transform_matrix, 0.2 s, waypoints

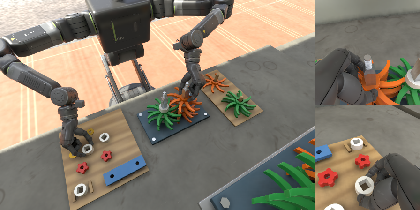R 560 -374 20, 39 31 -87, 63 -77 0, 20, tips 15 23 124, 15 72 125, 7 43 71, -10 40 63, -21 39 57. L 577 73 115, 11 -50 -86, -98 -22 -1, 20, tips 15 -23 124, 15 -71 125, 7 -45 63, -10 -43 56, -22 -42 51. Base. Camera 905 -223 626, -54 26 -80, 46 89 -1
right matrix: 0.669 0.634 0.389 0.560 0.551 -0.773 0.314 -0.374 0.500 0.004 -0.866 0.020; gripper: 0.020; thumb: 0.015 0.023 0.124; index: 0.015 0.072 0.125; middle: 0.007 0.043 0.071; ring: -0.010 0.040 0.063; little: -0.021 0.039 0.057
left matrix: 0.182 -0.977 0.115 0.577 -0.841 -0.215 -0.496 0.073 0.509 -0.006 -0.861 0.115; gripper: 0.020; thumb: 0.015 -0.023 0.124; index: 0.015 -0.071 0.125; middle: 0.007 -0.045 0.063; ring: -0.010 -0.043 0.056; little: -0.022 -0.042 0.051
base: 0.000 0.000 0.000

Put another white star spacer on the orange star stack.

right matrix: 0.669 0.634 0.388 0.560 0.551 -0.774 0.314 -0.372 0.499 0.004 -0.867 0.045; gripper: 0.005; thumb: 0.016 0.041 0.120; index: 0.017 0.052 0.120; middle: 0.007 0.043 0.068; ring: -0.010 0.040 0.061; little: -0.020 0.040 0.055
left matrix: 0.184 -0.976 0.114 0.576 -0.842 -0.216 -0.495 0.073 0.508 -0.005 -0.861 0.110; gripper: 0.019; thumb: 0.015 -0.022 0.124; index: 0.015 -0.072 0.125; ring: -0.011 -0.043 0.055
